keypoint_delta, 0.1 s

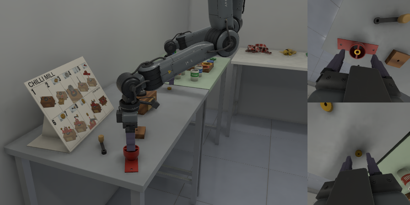R 94 527 1600, 0 100 0, -38 0 93, 46. L -80 506 869, 0 100 0, -7 0 100, 82. Base. Camera 581, 0 38 92, 100 0 0

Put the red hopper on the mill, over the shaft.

R500500500500500500500500500 L500501497500500500500500500 B500500500
